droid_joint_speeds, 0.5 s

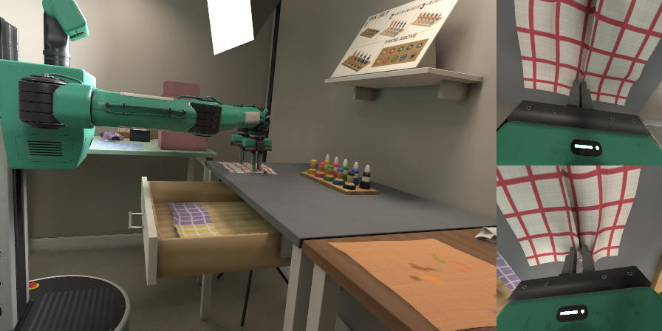R joints 89 4 -86 50 84 -90 -43, 758 -3 818, 6 0 -100, 100 -1 6, 11. L joints 87 22 -84 59 84 -93 -55, 762 184 813, 0 1 -100, -100 2 0, 2. Torso joints 461. Base. Camera 278 -1181 1040, 35 92 -17, 94 -34 8

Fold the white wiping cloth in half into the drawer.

[0.02, 0.05, 0.03, 0.11, 0.00, -0.03, 0.06, 0.76, 0.00, 0.00, 0.00, 0.00, 0.00, 0.00, 0.00, 0.98, 0.000, 0.000, 0.000, 0.000]
